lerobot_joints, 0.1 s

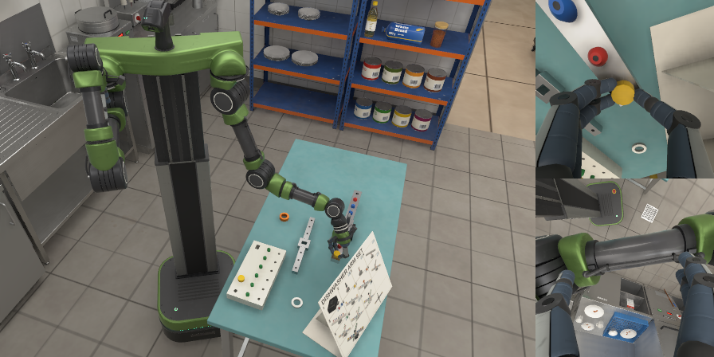R joints -4 81 128 -3 110 2, 253 -201 1659, 0 0 -100, 100 0 0, 126, tips 0 -75 146, 12 74 147, -12 74 147. L joints 56 15 72 26 -56 136, 408 639 949, -1 0 -100, 93 36 -2, 20, tips 0 19 144, 12 -18 146, -12 -19 145. Torso joints 844. Base. Camera 1488 93 2451, -72 15 -68, 17 98 3
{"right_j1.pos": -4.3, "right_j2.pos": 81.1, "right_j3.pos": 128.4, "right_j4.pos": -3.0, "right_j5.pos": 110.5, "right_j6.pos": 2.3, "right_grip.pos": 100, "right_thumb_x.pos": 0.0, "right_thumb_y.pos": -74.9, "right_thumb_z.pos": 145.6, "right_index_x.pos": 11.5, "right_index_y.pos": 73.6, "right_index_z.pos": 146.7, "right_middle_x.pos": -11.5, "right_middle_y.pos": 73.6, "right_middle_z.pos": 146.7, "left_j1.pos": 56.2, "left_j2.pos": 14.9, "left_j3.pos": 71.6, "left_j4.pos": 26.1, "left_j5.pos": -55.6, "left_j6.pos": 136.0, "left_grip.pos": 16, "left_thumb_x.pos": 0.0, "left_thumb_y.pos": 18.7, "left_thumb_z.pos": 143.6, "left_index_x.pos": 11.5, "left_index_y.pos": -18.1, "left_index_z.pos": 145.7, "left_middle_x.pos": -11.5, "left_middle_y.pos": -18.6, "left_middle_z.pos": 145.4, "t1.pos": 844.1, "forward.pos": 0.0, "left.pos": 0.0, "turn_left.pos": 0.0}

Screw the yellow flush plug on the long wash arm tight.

{"right_j1.pos": -4.4, "right_j2.pos": 81.2, "right_j3.pos": 128.4, "right_j4.pos": -3.0, "right_j5.pos": 110.5, "right_j6.pos": 2.4, "right_grip.pos": 100, "right_thumb_x.pos": 0.0, "right_thumb_y.pos": -74.8, "right_thumb_z.pos": 145.6, "right_index_x.pos": 11.5, "right_index_y.pos": 73.6, "right_index_z.pos": 146.8, "right_middle_x.pos": -11.5, "right_middle_y.pos": 73.6, "right_middle_z.pos": 146.8, "left_j1.pos": 59.2, "left_j2.pos": 21.2, "left_j3.pos": 62.3, "left_j4.pos": 39.5, "left_j5.pos": -75.0, "left_j6.pos": 98.3, "left_grip.pos": 4, "left_thumb_x.pos": 0.0, "left_thumb_y.pos": 0.7, "left_thumb_z.pos": 136.6, "left_index_x.pos": 11.5, "left_index_y.pos": -1.1, "left_index_z.pos": 139.7, "left_middle_x.pos": -11.5, "left_middle_y.pos": -4.6, "left_middle_z.pos": 140.4, "t1.pos": 844.1, "forward.pos": 0.0, "left.pos": 0.3, "turn_left.pos": 0.0}
